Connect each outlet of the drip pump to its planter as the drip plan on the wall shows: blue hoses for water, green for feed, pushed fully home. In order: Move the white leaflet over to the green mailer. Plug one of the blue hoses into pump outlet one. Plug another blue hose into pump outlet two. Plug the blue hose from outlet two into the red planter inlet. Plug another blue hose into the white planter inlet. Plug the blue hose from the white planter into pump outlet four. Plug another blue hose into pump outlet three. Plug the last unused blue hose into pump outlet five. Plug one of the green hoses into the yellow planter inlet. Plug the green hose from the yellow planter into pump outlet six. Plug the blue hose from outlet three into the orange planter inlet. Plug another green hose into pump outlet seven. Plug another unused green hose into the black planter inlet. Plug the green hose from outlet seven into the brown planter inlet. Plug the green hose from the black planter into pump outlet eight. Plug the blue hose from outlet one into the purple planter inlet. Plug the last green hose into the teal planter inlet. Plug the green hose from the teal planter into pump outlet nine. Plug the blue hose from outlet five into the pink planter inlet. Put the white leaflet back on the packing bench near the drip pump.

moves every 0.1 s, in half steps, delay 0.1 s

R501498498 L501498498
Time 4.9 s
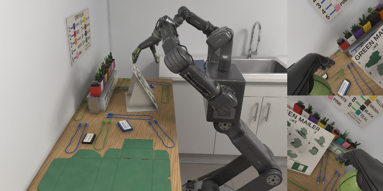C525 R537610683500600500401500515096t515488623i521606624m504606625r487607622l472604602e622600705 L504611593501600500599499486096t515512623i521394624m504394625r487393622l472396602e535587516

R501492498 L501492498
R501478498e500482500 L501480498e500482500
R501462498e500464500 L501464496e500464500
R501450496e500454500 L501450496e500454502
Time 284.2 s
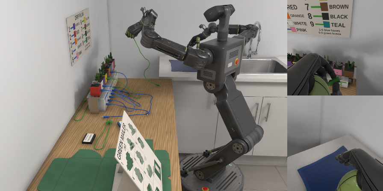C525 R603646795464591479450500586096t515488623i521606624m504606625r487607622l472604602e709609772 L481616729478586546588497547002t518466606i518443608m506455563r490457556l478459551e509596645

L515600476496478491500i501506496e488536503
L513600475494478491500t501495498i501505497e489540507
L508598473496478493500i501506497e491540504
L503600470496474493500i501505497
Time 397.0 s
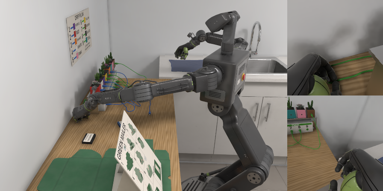C525 R566648716469591473435501576009t517530606i518564608m507544574r490540566l479539560e671623716 L412697591499590543600500503000t518463606i519448608m507457574r490460566l479461560e500630534

Li501504499
Lt500496500i501504499
Lt499500499i500501499
Lt500496498i501505497m500500499r500500499l500499499
Lt500491495i501509494m500500497r500500497l500500497
Lt501488494i502511493l501500497
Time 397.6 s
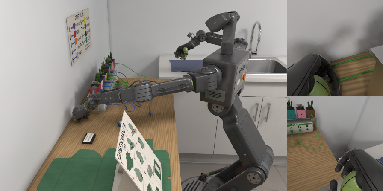C525 R566647716469591473435501576009t517530606i518564608m507544574r490540566l479539560e671623716 L412697591499590543600500503000t519462606i521449608m507456573r490460565l479461559e500630534

L503502497m500500497r500500497l501500497
L503490495m500500497r500500497l501499497
L502480483m500500497r500500497
L501478459t501490495i502510494m500500497r500500497l500500498
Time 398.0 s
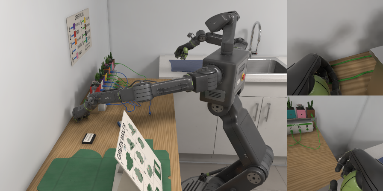C525 R565648716469591472435501576009t517530606i518564608m507544574r490540566l479539560e671623716 L412695590499590543600499503000t518462607i519449608m507456569r490460561l479460555e500629533

L502486430500498500500t500493497i501507496m500500497r500499497l500500498
L503492417500496500500t500494497i501506496m500500497l500500498
L504492419m500500497r500499498l500499498
L506492421500498500500m500500497e519492457
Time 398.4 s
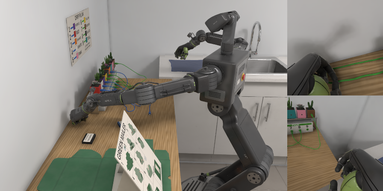C525 R566647716469591473435501576009t517530606i518564608m507544574r490540566l479539560e671623716 L412693574498590543600499505000t518462607i519449609m507456565r490459558l479460552e504629522

L509490422500496500500m500499498r499499499
L509488422500496500500r499499499l500499499
L510490420500496500500m500499499
L510492420500496500500r500499499
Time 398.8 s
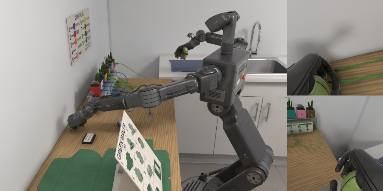C525 R566647716469591473435501576009t517530606i518564608m507544574r490540566l479539560e671623716 L413692556497590543600500508000t518462607i519449609m507455563r490458557l478459551e508628513

L510492420500496500500r500498499
L510494420500496500500
L513498421500496500500
L513502421500496500500
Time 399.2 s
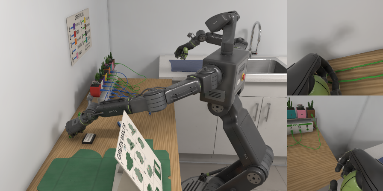C525 R566647716469591473435501576009t517530606i518564608m507544574r490540566l479539560e671623716 L415691539496590543599500511000t518462607i519449609m507455563r490457556l478458551e513628505

L511504422500496500500
L511516425500496500500
L513526433
L509518461
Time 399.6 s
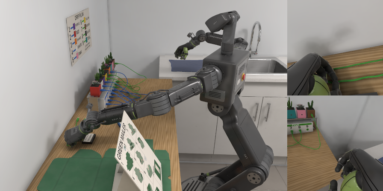C525 R566647716469591473435501576009t517530606i518564608m507544574r490540566l479539560e671623717 L417695523495590543599499514000t518462607i519449609m507455563r490457556l478458551e517630502

L505504487
hold
hold
hold
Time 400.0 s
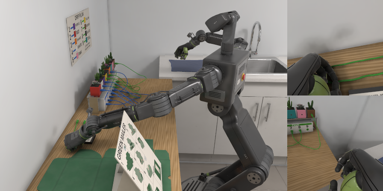C525 R565647716469591473435501576009t517530606i518564608m507544574r490540566l479539560e671623717 L418696521495590542599499514000t518462607i519449609m507455563r490457556l478458551e517630502

hold
hold
L504496499
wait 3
L502498500t500495497i501504496m500500501r500500501l500500501
Lt500500498i500497498m500499503r500501502l501501503
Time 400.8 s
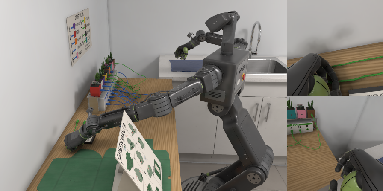C525 R565647716469591473435501576009t517530606i518564608m507544574r490540566l479539560e671623717 L418696521495590542599499514000t518462607i519449609m507455563r490457556l478458551e517630501

Lt500506500i499490499m500500506r500501505l501502507
Lt500509502i499488500m500501506r500502505l500501505
Li499491501l500501503
Lt499504500m499501505r500500502l500500502
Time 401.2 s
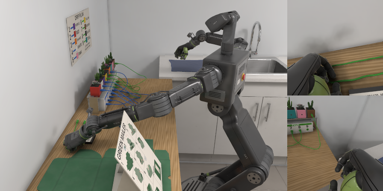C525 R565647716469591473435501576009t517530606i518564608m507544574r490540566l479539560e671623717 L418696521495590542599499514008t518469608i518437608m507456569r490459562l478460557e517630502

Lt500501499m499501505r500500502
Lr500500502l500500502
L502482500m500500502r500500502
L502454500r500500502l501500501
